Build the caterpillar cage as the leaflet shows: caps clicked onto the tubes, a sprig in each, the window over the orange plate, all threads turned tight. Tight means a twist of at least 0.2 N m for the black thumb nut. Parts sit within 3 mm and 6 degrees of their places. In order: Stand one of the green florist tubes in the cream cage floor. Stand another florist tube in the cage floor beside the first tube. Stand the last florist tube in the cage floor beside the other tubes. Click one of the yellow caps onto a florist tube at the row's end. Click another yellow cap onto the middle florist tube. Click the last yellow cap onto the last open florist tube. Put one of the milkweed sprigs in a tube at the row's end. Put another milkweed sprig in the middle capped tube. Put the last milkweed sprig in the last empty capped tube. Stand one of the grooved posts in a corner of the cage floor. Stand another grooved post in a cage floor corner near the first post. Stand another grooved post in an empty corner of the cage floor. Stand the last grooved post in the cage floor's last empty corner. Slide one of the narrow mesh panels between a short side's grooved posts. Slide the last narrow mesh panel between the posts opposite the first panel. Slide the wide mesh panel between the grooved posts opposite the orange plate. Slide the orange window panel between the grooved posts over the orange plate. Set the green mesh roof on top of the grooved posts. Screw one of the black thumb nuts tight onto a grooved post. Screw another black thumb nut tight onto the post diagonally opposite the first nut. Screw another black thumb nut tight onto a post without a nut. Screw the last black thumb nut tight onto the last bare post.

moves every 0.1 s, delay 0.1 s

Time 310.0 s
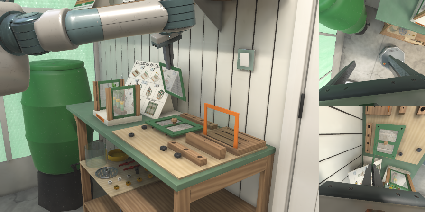C515 R507541577511591539419531451005e512486469 L306532623500600500586500449128e228492606

R445474545497499503500e490474563
R446473546497499504500e486473564
R446473545497500506500e483477564
R445473545496500507500e479477565
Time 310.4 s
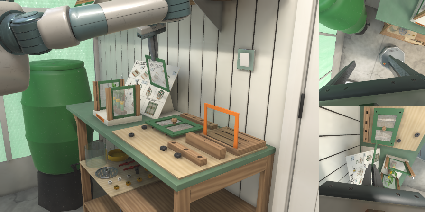C515 R489533592508593536418526449005e508477489 L306532623500600500586500449128e228492606

R445474543495500508500
R446476541494500510500
R450479535493501511500
R456483529493502511500
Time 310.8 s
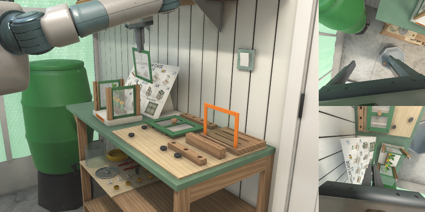C515 R472525607499596530416515448005e500471509 L306532623500600500586500449128e228492606

R466491521494502509500
R476498514496501507500
R486502506
R494501501499500503500
